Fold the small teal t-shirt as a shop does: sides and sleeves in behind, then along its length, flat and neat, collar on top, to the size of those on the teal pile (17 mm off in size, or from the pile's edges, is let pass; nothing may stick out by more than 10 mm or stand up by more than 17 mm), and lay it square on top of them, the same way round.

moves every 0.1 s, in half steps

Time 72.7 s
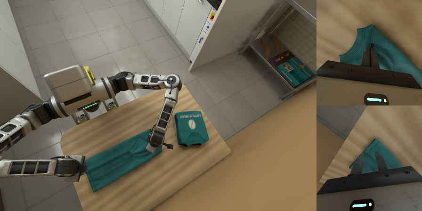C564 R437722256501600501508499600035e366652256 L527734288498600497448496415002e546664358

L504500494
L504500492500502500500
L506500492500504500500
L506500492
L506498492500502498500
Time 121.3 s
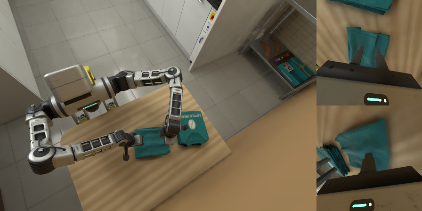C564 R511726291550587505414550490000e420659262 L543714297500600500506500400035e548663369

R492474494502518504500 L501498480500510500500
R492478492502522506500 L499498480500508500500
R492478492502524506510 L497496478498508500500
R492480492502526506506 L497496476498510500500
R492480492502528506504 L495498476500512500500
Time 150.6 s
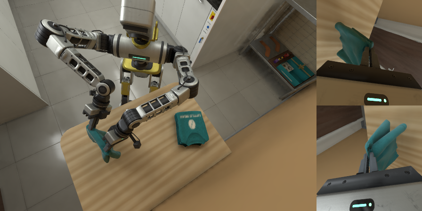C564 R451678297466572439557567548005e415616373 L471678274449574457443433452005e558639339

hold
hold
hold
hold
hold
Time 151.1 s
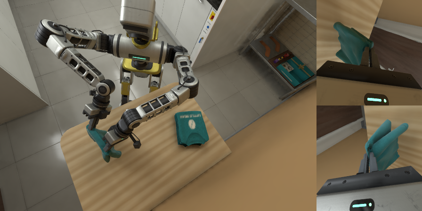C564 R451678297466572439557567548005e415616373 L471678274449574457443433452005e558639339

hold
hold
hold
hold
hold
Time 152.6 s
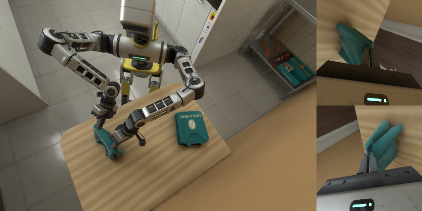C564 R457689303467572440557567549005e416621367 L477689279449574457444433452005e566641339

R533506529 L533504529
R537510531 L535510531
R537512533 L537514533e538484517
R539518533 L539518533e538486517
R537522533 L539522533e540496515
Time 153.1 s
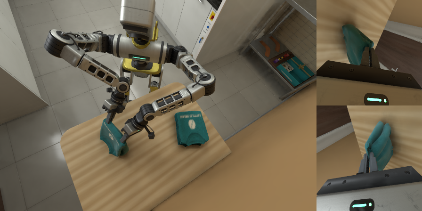C564 R467693311467572439557567548005e424620365 L487693288449574457444433452005e577637343

R537526531 L537526531
R535530531 L535528529502500498500
R533534529 L533534529
R533536527502500498500 L533538527
R533538527e540510485 L533540527502500498500
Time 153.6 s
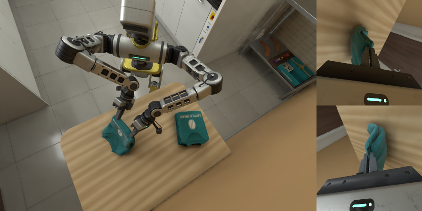C564 R476701319467573440557566549005e434622360 L496701295449575457443434452005e587639346

R533540527502500498500 L531540527
R531540527502500498500 L531540525502498498500
R529538525504500498500 L531538525504498496500
R529536525504498496500 L529538525504500496500
R529536525504498494500 L529536523504500496500e516508508
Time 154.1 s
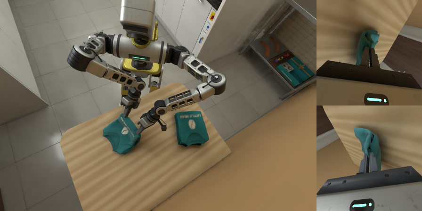C564 R485712327470576442559563551005e444626356 L505713303452577459441437449005e594643348

R529536525504500494500 L529538523506500494500
R529536523506500494500 L527536525506500492500e518520503
R527536523508500494500 L529536523506500492500e522530503
R525534521508500492500 L527534521508500492500
R523532519506500492500 L523532519508500492500
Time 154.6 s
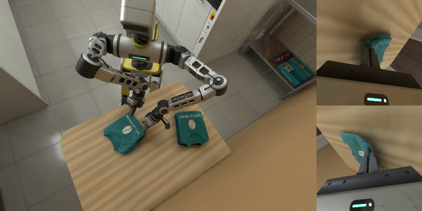C564 R493722333475581447563556554005e450633352 L512722310458583464437444446005e598647350

R521528517506500492500 L521528517506500494500
R518526515506498494500 L518526515506500494500
R516522516506498494500 L516524516506500494500
R514520514506500494500 L514522514506500494500
R514520514508500494500 L514520512506500492500e506512500
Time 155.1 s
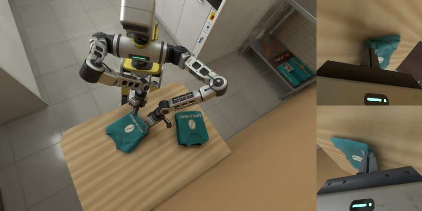C564 R497729337480585451566549557005e453638350 L517729314463587469434451444004e600650350

R514520512506500494500 L514518512506498492500e506516500
R512518510506500494500 L512516512506498494500e504514500
R510514510506500494500 L510514510506500494500
R508512508504500494500 L508514508506500496500
R504508506502500496500 L504508504504500498500
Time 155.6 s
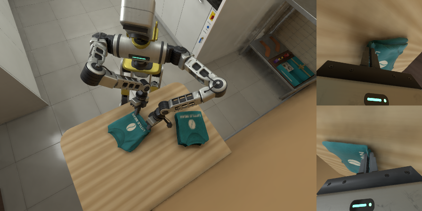C564 R500733339484588455569542559005e453642348 L520733316467590473432457441004e600653350

hold
R500500500 L502500500500500498500
hold
hold
hold
L500504500496500502500
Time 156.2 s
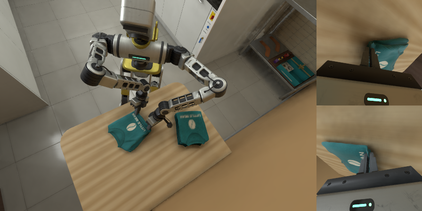C564 R500733339485588455569542559005e453642348 L520733316468591473431458441004e600652350

L500506500494500506500
L500506500494500506500
L500506500494500506500
L498502498
L498500496500500502510
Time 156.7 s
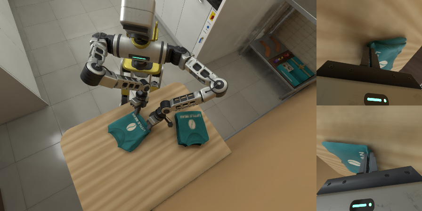C564 R500733339485588455569542559005e453642348 L520734316463587468433451444004e603655351

L496500494
L494498494500500498513
hold
L498496496
hold
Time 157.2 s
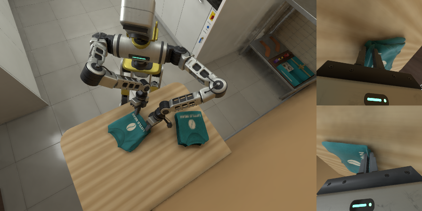C564 R500733339485588455569542559005e453642348 L519733315464588468433452443021e602655350

L498500498502500500500
L498502500508500492500
L498502500515500482500
L498502498521500475500e447470471
L498502500523500473500
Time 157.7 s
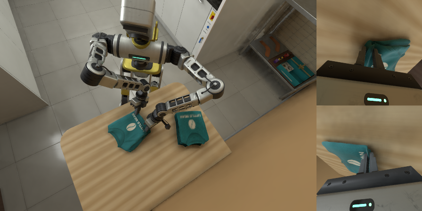C564 R500733339485588455569542559005e453642348 L519734315474594478428466439021e595651346

L500502500523500473500
L500504500523500475500
L498504500521500475500
L500504502519500477500
L500502502512500486500
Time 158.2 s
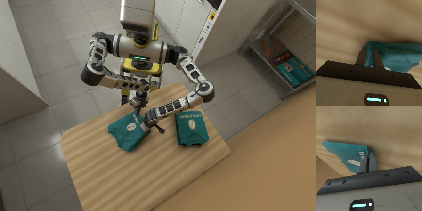C564 R500733339485588455569542559005e453642348 L519735315498600498424497435021e580649340

hold
hold
hold
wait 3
L500500498490500512500
L500498498481500523500
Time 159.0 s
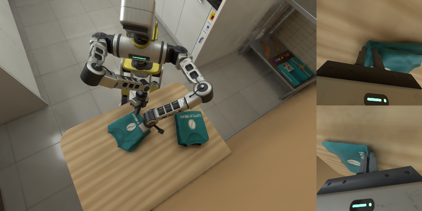C564 R500733339485588455569542559005e453642348 L518735315499600498424498435021e581649340

L502496500477500527500
L502496498477500529500
L502498498477500529500
L500498500477500527506e547508527
L498498502483500521500
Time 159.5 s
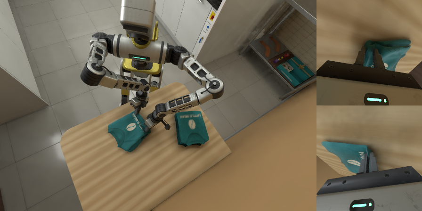C564 R500733339485588455569542559005e453642348 L519734315471592475430462440027e596650347

L498496500488500512500
L498498498
L498500498500500500500
L498502496510500490500
L500504498519500477500
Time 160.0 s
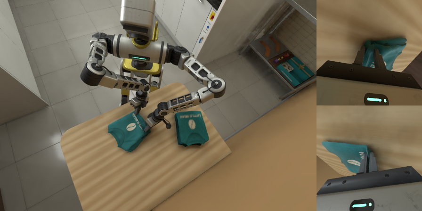C564 R500733339485588455569542559005e453642348 L518733314469591473431459441027e597651348

L498502498523500473500
L498502500523500473500
L498504500523500473500
L498504500521500475500
L498502500517500479500
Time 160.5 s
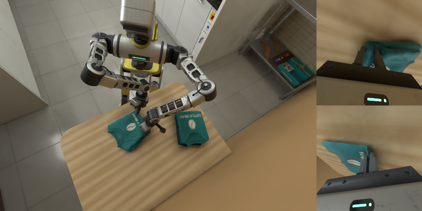C564 R500733339485588455569542559005e453642348 L518734314493600494424491435027e582648341

L500502502514500486500
hold
L500502500502500498500
hold
hold
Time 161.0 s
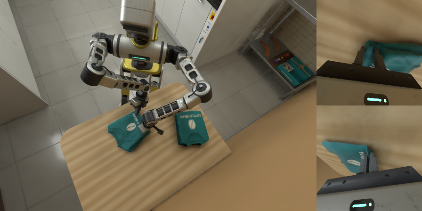C564 R500733339485588455569542559005e453642348 L518734314500600500424500435027e578648339

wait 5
L500502500
L500506500
L500508500
L500508500
hold
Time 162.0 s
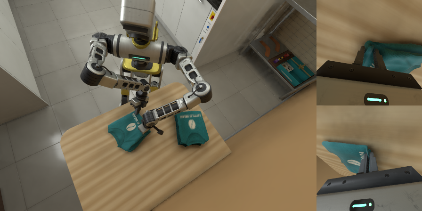C564 R500733339485588455569542559005e453642348 L518735314500600500424500435027e578649339

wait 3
L500508502
hold
hold
L502506500502500498496
L500506500
L498508498502500500495
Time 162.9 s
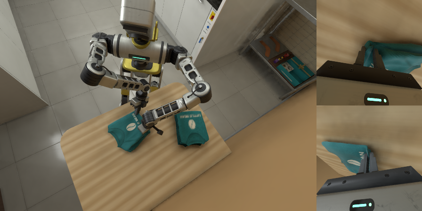C564 R500733340485588455569542559005e453642348 L517735314500600500424500435019e577649339

L496506496
L496506498500500500496
L496508498
L498508498500500498494
L496508496
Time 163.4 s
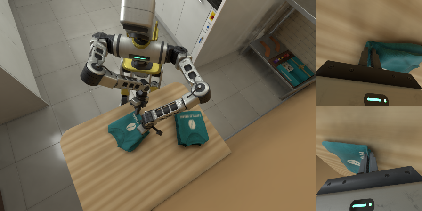C564 R500733340485588455569542559005e453642348 L517735313500600499424500435010e577649339

L496506496502500500495
L496508496502500500495
L498508496500500500500
L498506498
hold
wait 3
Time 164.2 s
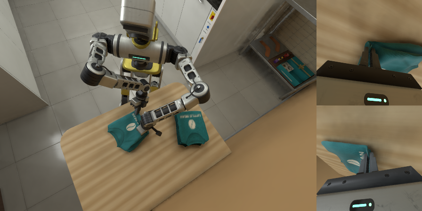C564 R500733340485588455569542559005e453642348 L516735312500600500424500435007e576650338

R496494496502500498500 L498496498494500506500
R492488492504500498500e484482504 L498486498488500512500
R490484490504500498500e480482505 L496482496486500516500
R490484490502500498500 L496484496486500516500
R488484490502500498500 L496484496486500514500
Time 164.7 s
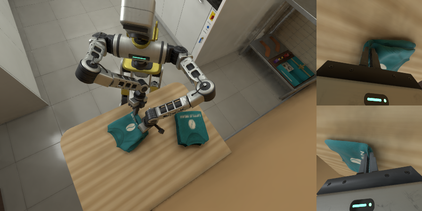C564 R498729337486589457570540560005e448639349 L515732312488599490425484436007e582647341

R490484490502500498500 L498480496486500514500
R490484490502500498500 L498478496486500516500
R490484490502500498500 L498480498486500516500
R490484490502498498500 L496480498488500514500
R488482490 L496476496488500514500
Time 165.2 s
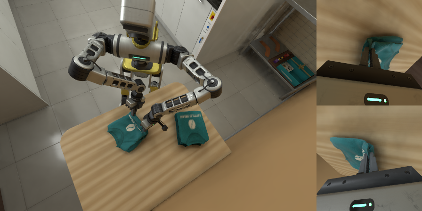C564 R495725335488590458570538561005e442636350 L514726311474594478429466439007e590646345

R484466486498500502500 L488462488488500512500
R479446483496502506500 L481446483492500508500
R477440483494500506500 L477440481494500506500
R477442481494500506500 L477442483494500508500
R479444483494500508500 L479444483494502508500e496480506
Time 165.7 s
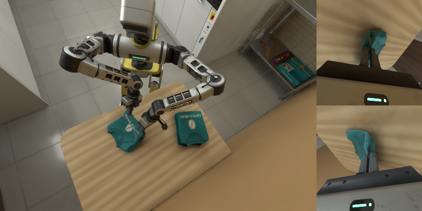C564 R489710330484587454568544559005e435629355 L509711307466590471432456442007e592643347

R481446483494500508500 L481446483494500506500
R481450483494500506500 L480450485494500506500
R482454485494500506500 L482454485494500506500
R482456485494500506500 L484456484494500506500
R484458484496500506500e491478520 L484458484494500506500
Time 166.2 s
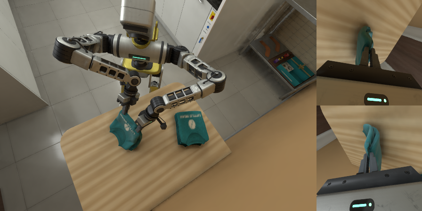C564 R484697326478584450565551556005e431622360 L504698302461586467434449444007e591638348

R484460486496500506500 L484460484494500506500
R484460486494500506500 L484460486496500506500
R486462486494500506500 L484462486496500506500
R486464486496500504500 L484462486494500506500
R486464486496500504500 L486466488
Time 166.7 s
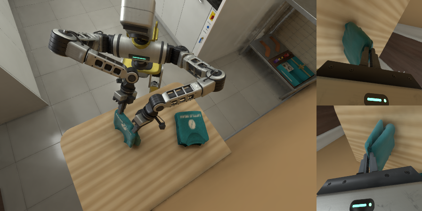C564 R480686322475580446563556554005e428618365 L499687298457582463437443447007e589636348

R486466488496500506500 L486466488496500504500
R486470488496500506500 L488468488496500504500
R488472488496500504500 L488472488496500504500
R488474490496500504500 L488474490496500504500
R490478490496500504500 L490476492496500504500e494490502
